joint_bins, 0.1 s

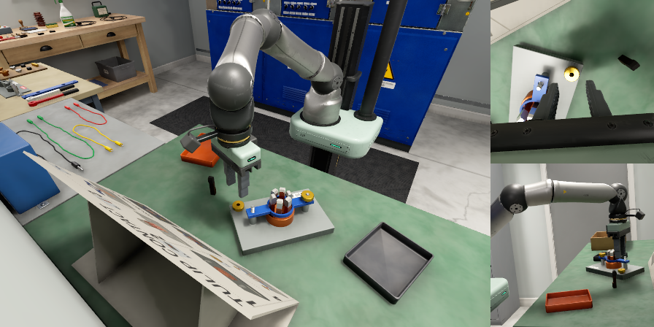R joints 23 54 60 65 -45 83 -133, 673 62 99, 0 0 -100, -30 -95 0, 38. Torso joints 441. Camera 993 332 486, -63 -48 -62, -59 80 -2

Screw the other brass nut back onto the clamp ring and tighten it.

128 129 127 130 128 126 129 87 128
